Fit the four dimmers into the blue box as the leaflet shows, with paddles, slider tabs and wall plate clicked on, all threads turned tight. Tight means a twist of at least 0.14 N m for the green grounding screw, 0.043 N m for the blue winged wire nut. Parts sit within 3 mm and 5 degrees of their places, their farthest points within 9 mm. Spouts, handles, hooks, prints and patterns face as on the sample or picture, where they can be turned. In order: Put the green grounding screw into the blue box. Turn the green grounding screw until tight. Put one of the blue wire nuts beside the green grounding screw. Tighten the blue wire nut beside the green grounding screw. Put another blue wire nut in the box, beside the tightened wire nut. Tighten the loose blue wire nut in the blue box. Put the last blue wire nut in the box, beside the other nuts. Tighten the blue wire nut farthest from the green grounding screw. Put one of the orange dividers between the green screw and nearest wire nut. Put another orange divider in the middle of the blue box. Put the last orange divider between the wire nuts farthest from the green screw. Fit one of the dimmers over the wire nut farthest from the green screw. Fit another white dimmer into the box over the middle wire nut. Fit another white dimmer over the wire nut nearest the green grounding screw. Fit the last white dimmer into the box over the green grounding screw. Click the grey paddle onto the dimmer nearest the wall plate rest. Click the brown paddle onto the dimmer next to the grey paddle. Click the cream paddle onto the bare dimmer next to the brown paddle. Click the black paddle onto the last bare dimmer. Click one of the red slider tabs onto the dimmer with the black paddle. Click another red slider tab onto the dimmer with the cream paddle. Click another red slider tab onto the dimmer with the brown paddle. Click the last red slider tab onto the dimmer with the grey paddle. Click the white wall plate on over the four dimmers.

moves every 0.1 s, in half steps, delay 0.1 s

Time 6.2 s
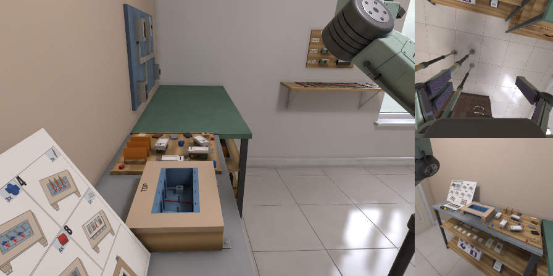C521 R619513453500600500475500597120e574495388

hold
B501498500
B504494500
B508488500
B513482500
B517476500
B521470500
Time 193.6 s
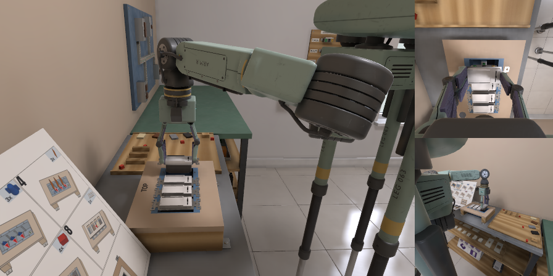C521 R485572401500600500600500507066e547519336

R500538500e497514497
R500526500
R500514500
R500504500
hold
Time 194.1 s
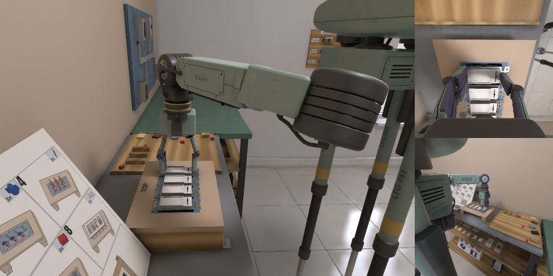C521 R485579401500600500600500507066e546521335

hold
R500500500
R500502500500500500510
hold
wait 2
R500498500
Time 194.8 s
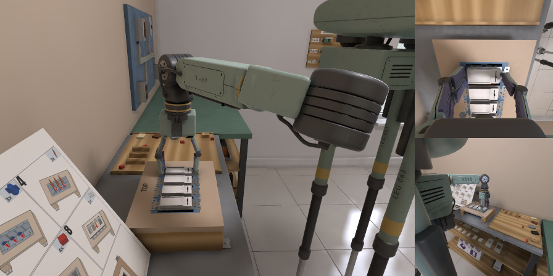C521 R485579401500600500600500507076e546521335

R500482500500502500500
R500466506500506500460
R494460528500524500460
R491466557499546499460
R484474592500574500500
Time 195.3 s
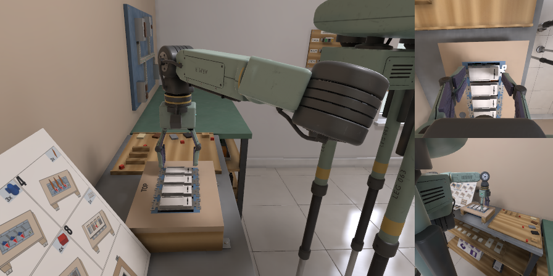C521 R484573405500600500600500496066e542519338

R481480617500594500500
R478490631500606500500e391520577
R478496631500610500500
R478502629500612500500
R478504626500614500500
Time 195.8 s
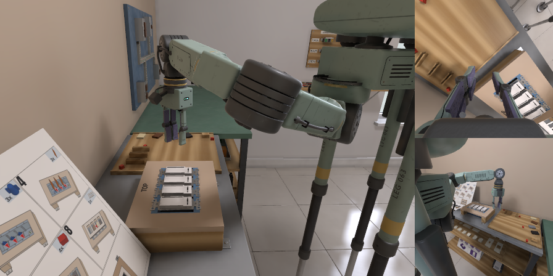C521 R479569435500600500561499421035e517522358

R478506626501616501500
R479510624501614501500
R478514629501616501500e438532614
R478518631501614501500e453514617
R478522631503612500500e465500619
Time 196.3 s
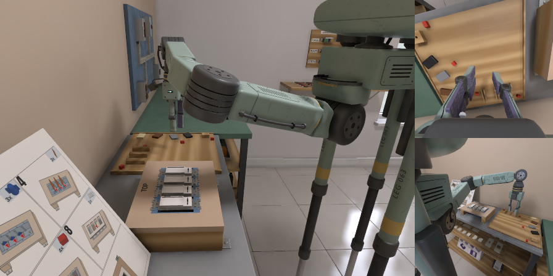C521 R474571468500600499465500406035e500528387

R477524624501604501500
R479532613501590501500
R482540596501574501500
R487540561501544501500
R493538527
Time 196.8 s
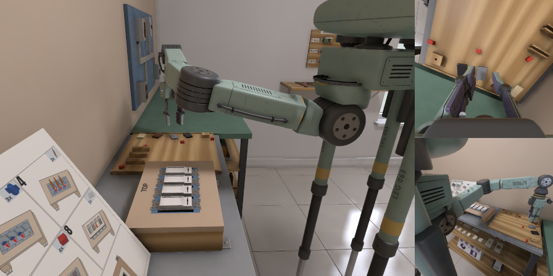C521 R469578495501600499411500455035e496530410

R497528506
R497514500
R499504499
R499502499
hold
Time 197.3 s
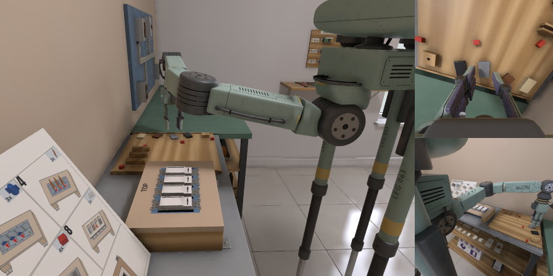C521 R469584498500600500407500462035e495533413

hold
hold
R500514500
R499528499
R500538497
R501534499
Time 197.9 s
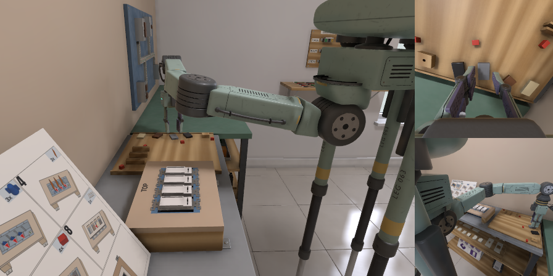C521 R468589498500600500408500462035e495535412

R500524500
R499514501500500500485
hold
R500504500
hold
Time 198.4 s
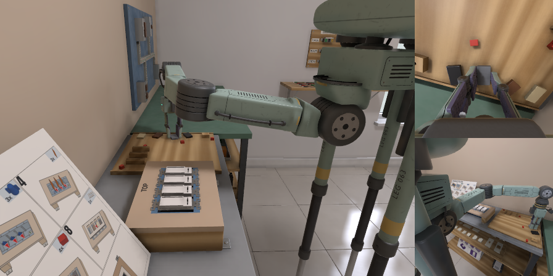C521 R468592498500600500408500462027e494537412

hold
R500484492500506500492
R502466479500512500500
R506450446501524501500
R512448415500536500500
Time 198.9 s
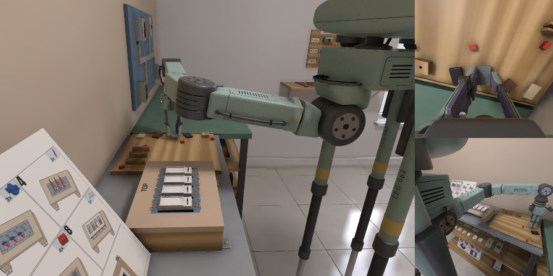C521 R469587493500600500405500470027e495534407

R515450387500546500500
R516456377499550499500
R516462371499552499500
R515466370497556497500e546474387
R515468367499558499500e555478387
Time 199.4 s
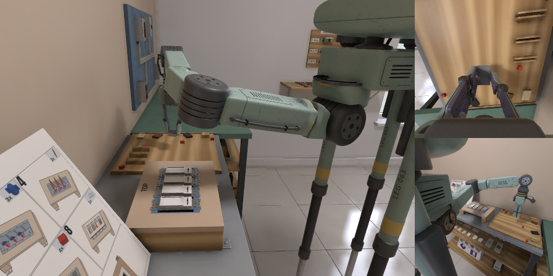C521 R473576463499600500401499513027e503530378

R516470366499560499500e564472392
R518474367499560499500e571478396
R518474367499560499500e577486402
R518476364499560499500e585484407
R518478364499560499500e590488414
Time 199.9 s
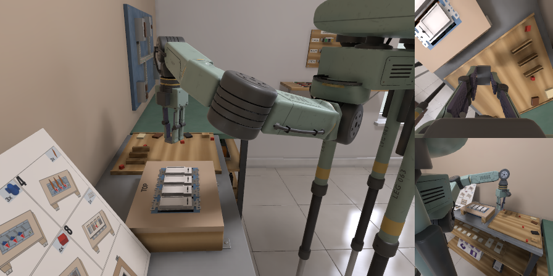C521 R477569433499600501418499557027e517526357

R516482366499560499500e597478424
R516484366499560499500e597486433
R516486366499556499500e598486443
R518488364499556499500e595498448
R518492367499554499500e596488458
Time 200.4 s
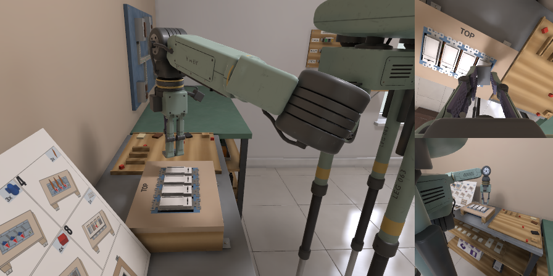C521 R482565395500600501461499592027e547523334

R516498371499550501500e585506464
R515508381499540501500e572516471
R512520395500532500500e565502481
R508530434499518499500e540494492
R503530472497508500500
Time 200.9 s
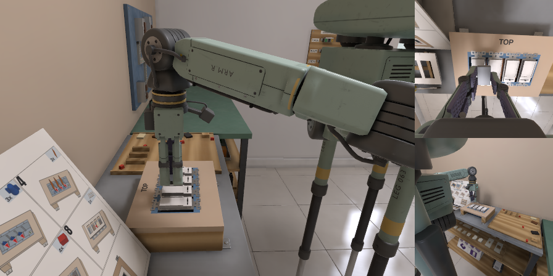C521 R485568368500600501492499600027e565523328

R500526494
R500514500
hold
hold
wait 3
R499510501
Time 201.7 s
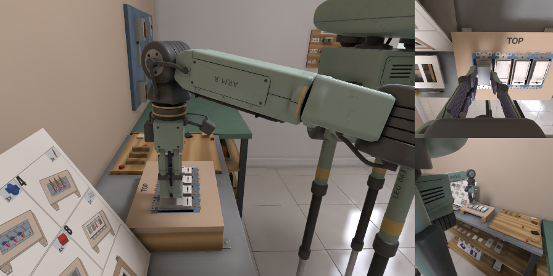C521 R485571367500600500493500600027e565525327

R497520500500498500500
R499526499
R500524500
R500520500
R500516500
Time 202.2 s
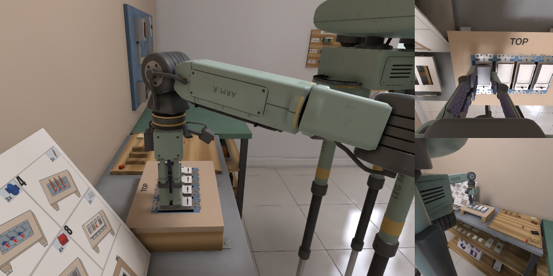C521 R485576367500600500492500600027e565527327

R500520500
R500526500
hold
R500526500
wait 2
R500512500
R500502500501500499510
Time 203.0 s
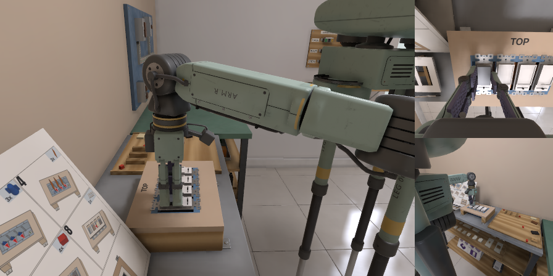C521 R485577367499600500492500600027e565528327

R500500500501500499506
R500500500500500500500
hold
R499496501
R499482504500498500500
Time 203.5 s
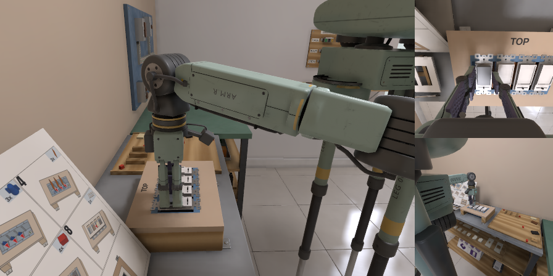C521 R485577367500600500492500600033e565527327

R496468516500496500500
R488462548500488500500
R480466585500480500503
R471474613500474500500
R468482627500470500500e416454549
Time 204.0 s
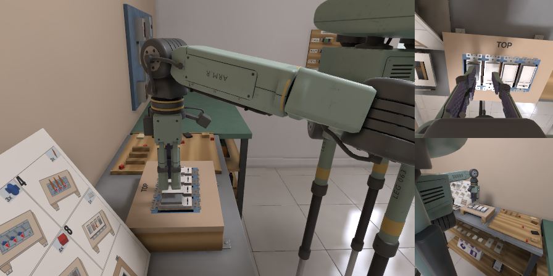C521 R483570376500600500484500599034e559522330

R467490634500468500500
R465494638500466500500e402480560
R465498638501464501500e396502563
R465502633501462501500
R467504637501462501500e406498581
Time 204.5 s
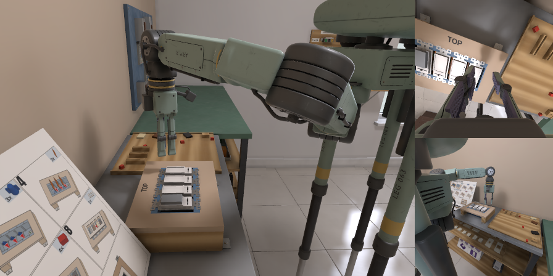C521 R473567413500600499454501589036e530515348

R465504636501462501500e407512588
R467508631501462501500e416512594
R465510636501462501500
R467510634501464501500
R465512636501464501500
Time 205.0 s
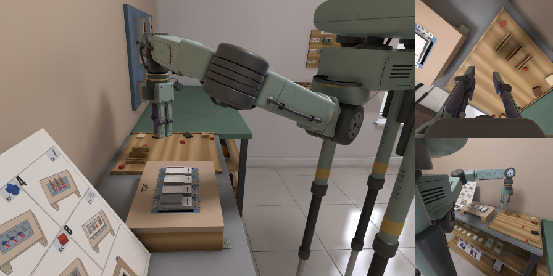C521 R465568448500600499428501569036e509515374

R465516636501464501500
R465518633501464501500
R465522633501466501500
R465528633501468501500
R469536620501474501500
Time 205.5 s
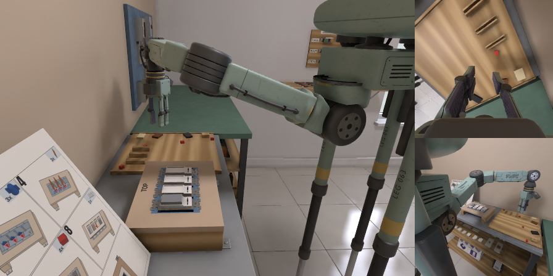C521 R457572479501600499411501546036e500517400

R472542606500478503500
R480544565500486503500
R490542530
R493530504
R496516499
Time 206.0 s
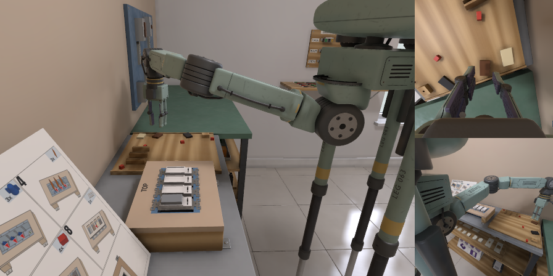C521 R452582501501600499405501531036e498524424

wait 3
R500500500
hold
hold
R501514499
R501528499
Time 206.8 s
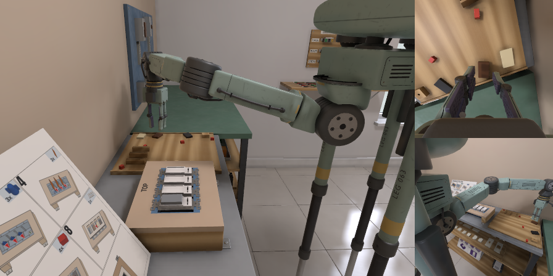C521 R451584501500600500405500531036e497525423

R501538499
R500536500
R500526500
R500514500501500501484
R500506500
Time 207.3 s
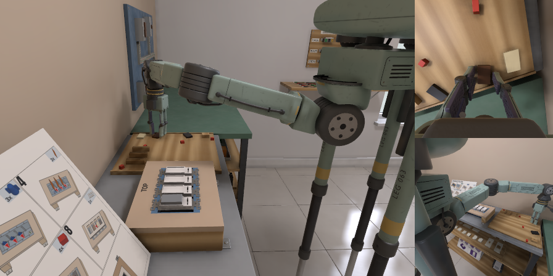C521 R451592501500600500405500531036e496529422

hold
hold
hold
R500484497500502500500
R501466490500506500500
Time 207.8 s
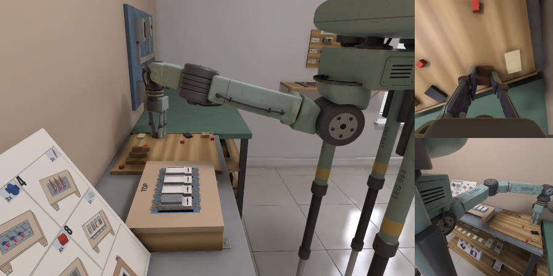C521 R451592501500600500405500531027e496529422

R510450462500512500500
R519448431499520499500
R525450400499526499500
R530454386500532497500
R532460379500534497500
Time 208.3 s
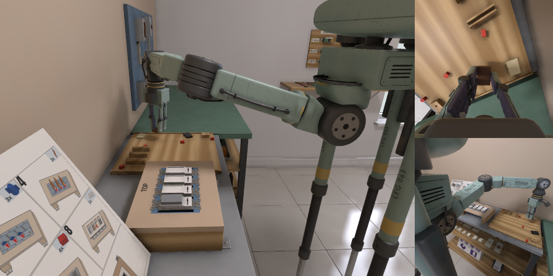C521 R455580485499600500411499546027e499521402

R533464374499536499500
R533468374499536499500
R535470370499538499500
R533474372500538497500e556490389
R535476373499538499500
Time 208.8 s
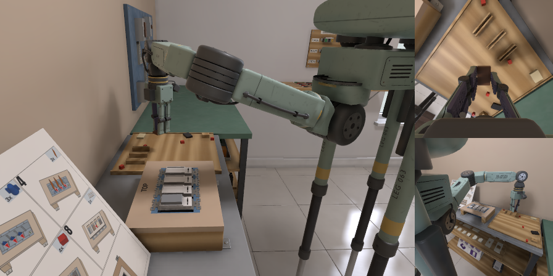C521 R463572457499600500428499569027e507517377

R535478373499538499500
R533480374499538499500
R533482372499538499500
R533484372499538499500
R535486367497538497500
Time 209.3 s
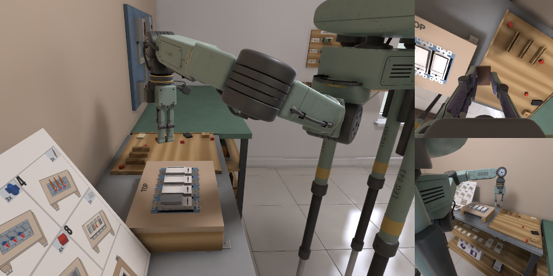C521 R472566422499600500457499590027e529519348

R535490370499536499500
R535496370499534499500e592516437
R533500372499532499500e601500446
R530510386499526499500e588504458
R526520404499520499500e571518467
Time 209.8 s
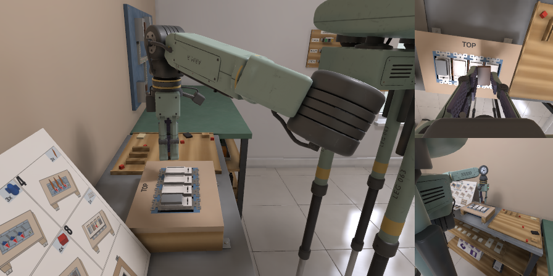C521 R481565389499600500486500599027e552523332

R516530439499512499500
R506532475
R500524494
R500514500
hold
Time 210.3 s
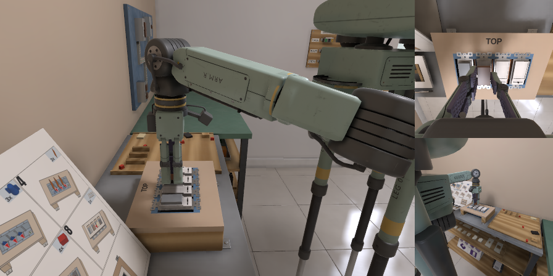C521 R484571378500600500493500600027e558527329

hold
hold
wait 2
R500510500
R500520500
R500524500
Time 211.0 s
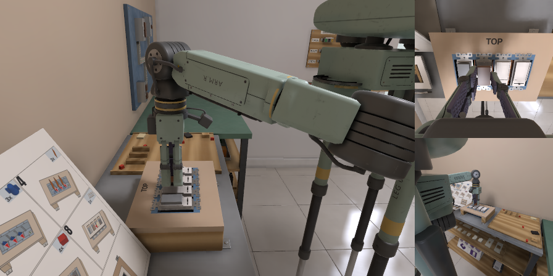C521 R484573378500600500493500600027e558528329

R500522500
R500520500
R500518500
R500520500
R500526500
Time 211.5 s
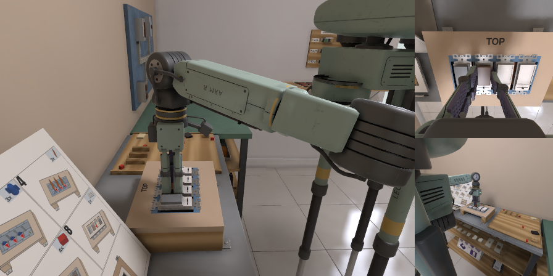C521 R484576378499600500493500600027e558530328

R500526500501500499500
hold
hold
R500512500
R500502500500500500510
R500500500500500500506
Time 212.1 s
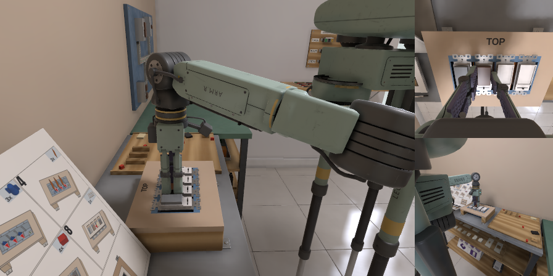C521 R484577378500600500493500600028e558530328

hold
hold
R500496500
R499484504500498500500
R494468511500494500500
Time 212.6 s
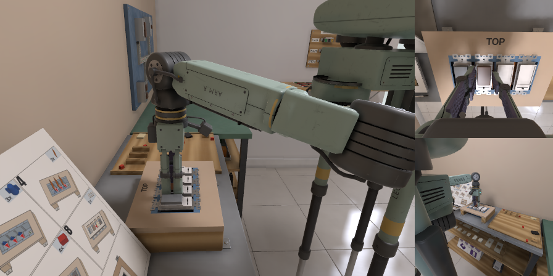C521 R484576379500600500492500600033e558529328

R483462539500486500500
R471466571500476500500
R460474599500468500500
R454482616500462500500
R451490621500458500500
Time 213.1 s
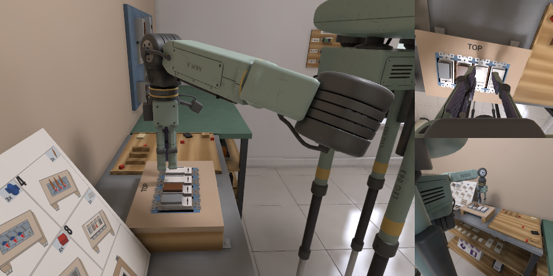C521 R476568397500600500471500596033e542521337

R451494621500456500500
R450496623500454500500
R450500623501454501500
R451502621501454501500e416504586
R451504621501454501503e420512590
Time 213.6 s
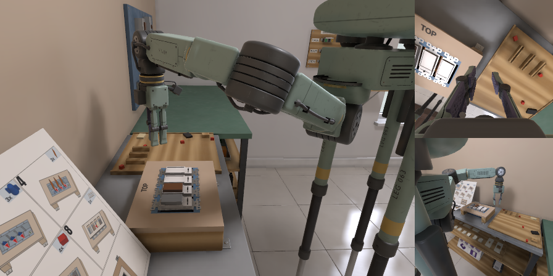C521 R464567429501600499436501577033e520515359

R450508623501452501500
R448510624500452503500
R450512623500452503500
R448514624501454501500
R448516618501456501500
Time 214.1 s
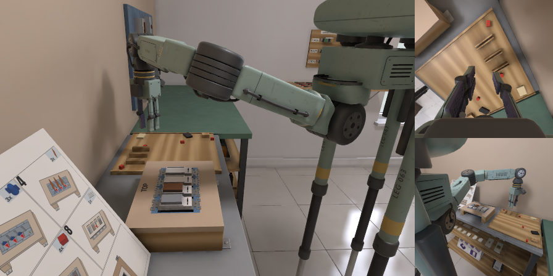C521 R451569460501600499410501544036e503516388

R450520620501456501500
R450524620500456503500
R451530618500460503500
R454538607500466503500
R461544592501472501500
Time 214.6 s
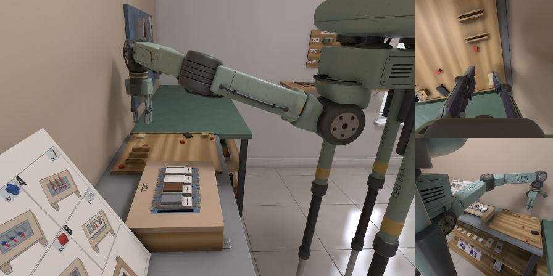C521 R440574487501600499401501513036e498521416

R473546558
R486540523500494503500
R493528501
R497514500
R499506499
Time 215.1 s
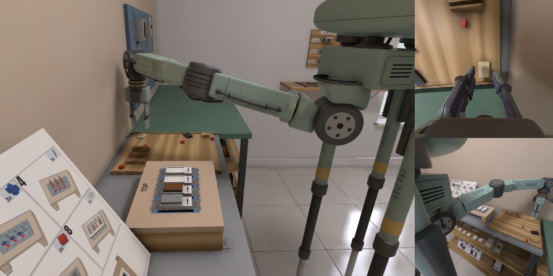C521 R435584498500600500400500502036e498529434

hold
hold
hold
hold
R500514500
R501528499
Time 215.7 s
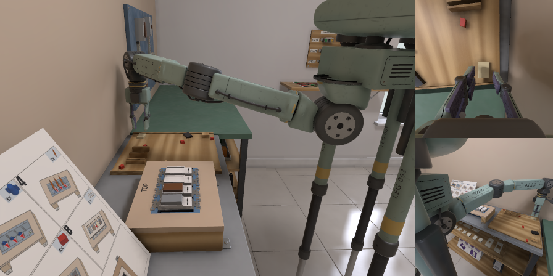C521 R435584498500600500400500502036e498529433

R501538499
R499536499
R500526500
R500514500501500501484
hold
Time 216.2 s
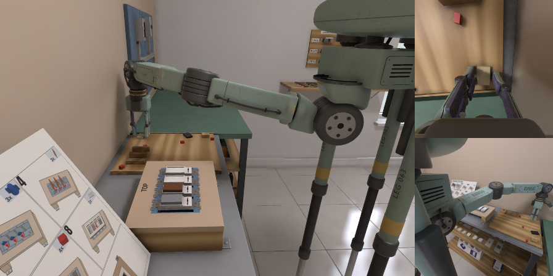C521 R435592497500600500400500502035e497533431

R500502500500500500500
hold
hold
hold
hold
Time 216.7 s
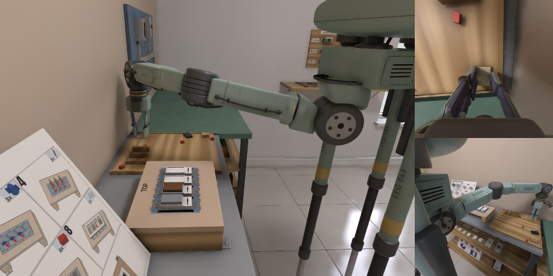C521 R435592497500600500400500502027e497533431

R503484494500504500500
R509466483500510500500
R522448451500522500500
R536444420500532500500
R545448397501540499500
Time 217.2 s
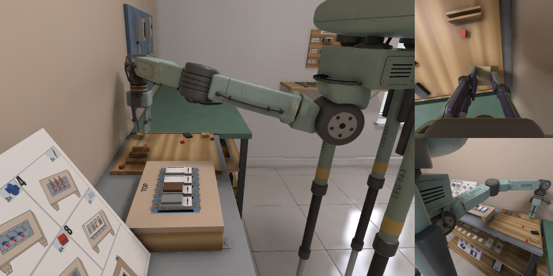C521 R438585491499600500401499513027e497529425

R549454387500544497500
R550458380500548497500
R553462377499550499500
R555468379497550497500
R555470379497552497500
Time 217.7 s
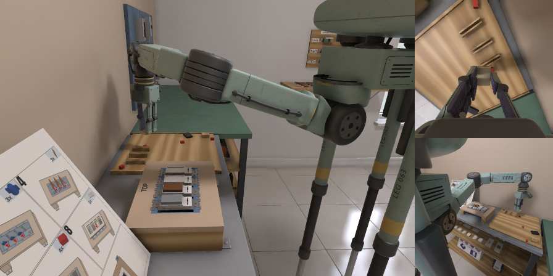C521 R452573459499600500416499555027e504518384

R553472380500552497500
R552474379500552497500
R555476376499552499500
R553478377499550499500
R553482377499550499500
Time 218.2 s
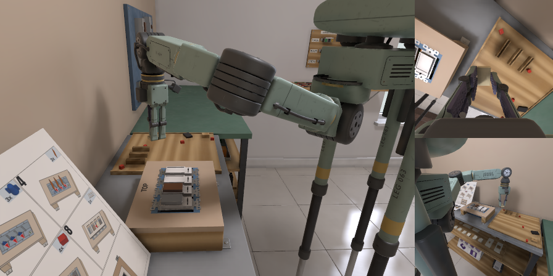C521 R465567432499600500445499583027e516517361

R555486373499550499500e587514412
R555490373499548499500
R555494376500544497500
R549506387500538497500e592514440
R540518404499530499500e588498455
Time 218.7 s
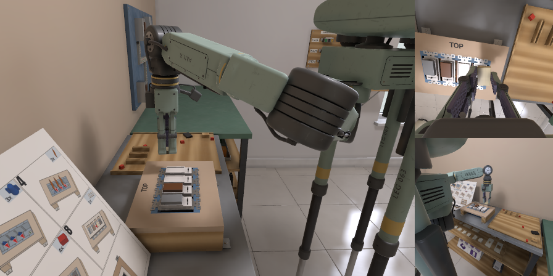C521 R479565400499600501483499598027e539522339

R526528441499516499500
R513532473499506499500
R503526492
R500514500
hold
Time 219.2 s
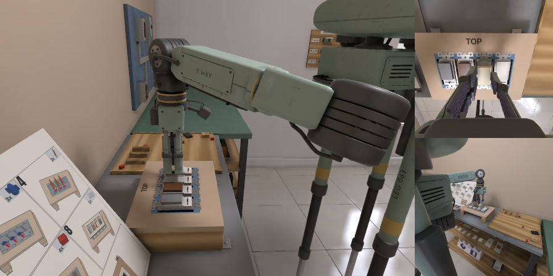C521 R483571390500600500493500600027e551525332

R500502500
hold
hold
hold
R500510500
R497520500
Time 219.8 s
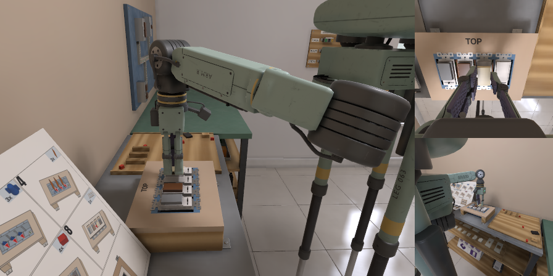C521 R483571390500600500493500600027e551525332

R497524500
R500522500
R500520500
R500518500
R500520500
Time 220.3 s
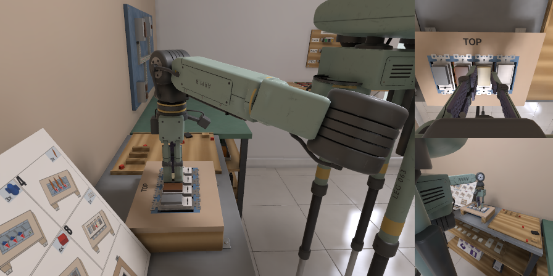C521 R483576390500600500493500600027e551527331

R500526500
hold
R500526500
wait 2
R500512500
R500502500500500500510
